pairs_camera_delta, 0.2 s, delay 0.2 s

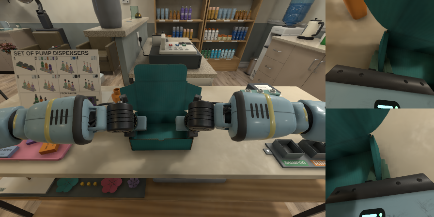R 101 84 542, -1 30 95, 100 -1 1, 9. L -114 77 542, 0 25 97, 100 -1 1, 10. Base. Camera 1225, 0 -78 -62

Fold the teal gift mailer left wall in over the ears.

R: position x=+2 y=+4 z=+5 rotation rx=+2.5 ry=+0.0 rz=+0.0 grip=-3 | L: position x=-4 y=+14 z=+11 rotation rx=+0.0 ry=+0.3 rz=+0.6 grip=+15 | base forward=+0 left=+0 turn_left=+0.0
